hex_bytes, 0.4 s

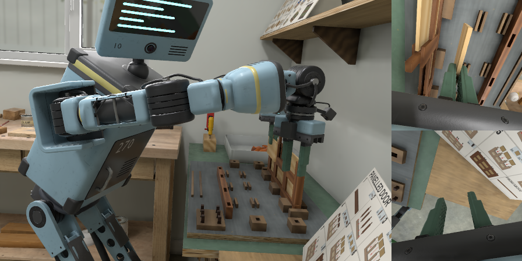R 248 233 828, 0 100 0, 57 0 -82, 35. L 300 264 1294, -1 100 0, -100 -1 0, 5. Base. Camera 504, 1 18 98, 100 -6 0

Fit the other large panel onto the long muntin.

800800800800800800ADC55A5E354C800800800FFF800800800
